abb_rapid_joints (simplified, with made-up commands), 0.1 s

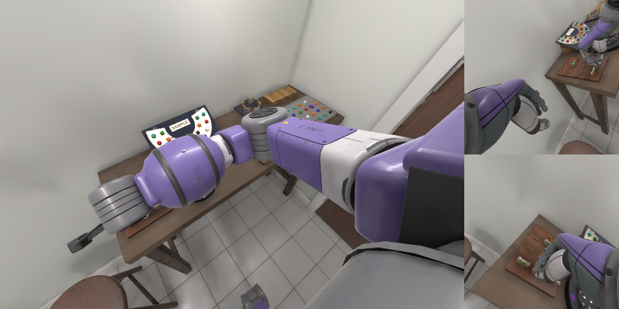R joints 85 16 -89 111 28 -93 89, 423 57 40, -9 0 -100, 100 5 -9, 0, tips 15 40 125, 24 53 126, 6 55 125, -10 40 63. L joints 74 92 -64 124 74 -40 12, 420 316 127, 0 0 -100, -90 44 0, 15, tips 15 -32 124, 23 -62 125, 6 -62 125, -10 -40 66. Torso joints 432. Base. Head -34 52. Camera 148 -42 508, 51 -34 -79, -56 -83 0
T_ROB_R: MoveAbsJ [85.4,16.2,-88.8,111.2,28.0,-93.5,89.0], v10, fine, tool0;
T_ROB_R: g_MoveTo 0.0;
T_ROB_R: Set_thumb [15.1,40.1,124.8];
T_ROB_R: Set_index [23.7,53.4,125.8];
T_ROB_R: Set_middle [6.3,54.6,125.4];
T_ROB_R: Set_ring [-9.8,40.3,63.1];
T_ROB_L: MoveAbsJ [73.5,91.9,-63.7,124.3,74.4,-39.7,12.0], v10, fine, tool0;
T_ROB_L: g_MoveTo 14.5;
T_ROB_L: Set_thumb [14.9,-32.4,124.3];
T_ROB_L: Set_index [23.5,-61.8,125.4];
T_ROB_L: Set_middle [6.1,-61.9,125.4];
T_ROB_L: Set_ring [-10.0,-40.2,65.7];
Set_torso [432.1];
Set_base [0.0,0.0,0.0];
Set_head [-33.8,51.8];

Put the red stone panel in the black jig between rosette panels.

T_ROB_R: MoveAbsJ [85.6,16.2,-88.6,111.4,28.3,-93.8,88.9], v10, fine, tool0;
T_ROB_R: g_MoveTo 0.3;
T_ROB_R: Set_thumb [16.2,55.8,119.1];
T_ROB_R: Set_index [21.9,45.8,122.9];
T_ROB_R: Set_middle [5.8,48.9,122.7];
T_ROB_R: Set_ring [-9.8,40.3,60.8];
T_ROB_L: g_MoveTo 14.9;
T_ROB_L: Set_thumb [15.0,-32.0,124.4];
T_ROB_L: Set_index [23.8,-61.9,125.2];
T_ROB_L: Set_middle [6.1,-62.2,125.5];
T_ROB_L: Set_ring [-10.0,-40.2,65.8];
